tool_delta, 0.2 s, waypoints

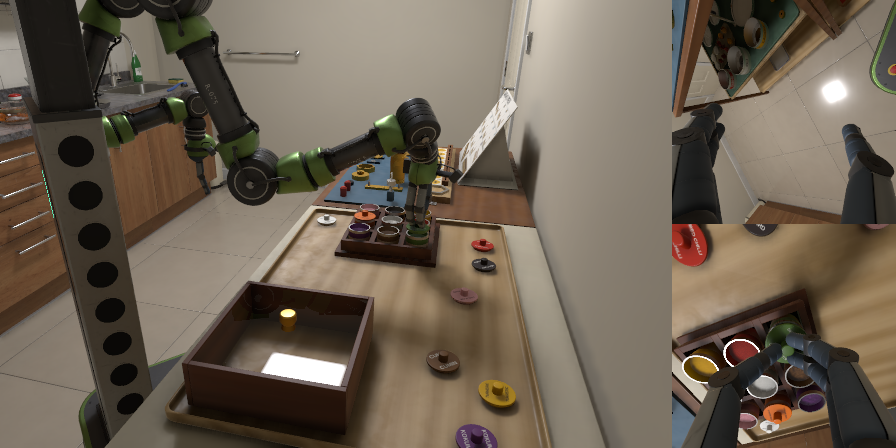R 190 413 983, -2 100 -3, -48 -4 -88, 3, tips 0 -10 145, 12 11 147, -12 10 146. L -351 453 1436, 47 82 32, -68 57 -46, 126, tips 0 75 145, 12 -74 147, -12 -74 147. Base. Camera 510, 0 40 92, 100 -1 0

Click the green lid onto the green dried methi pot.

R500500514500500500497t500509496i500492497m500495498 L500500500 B500500500
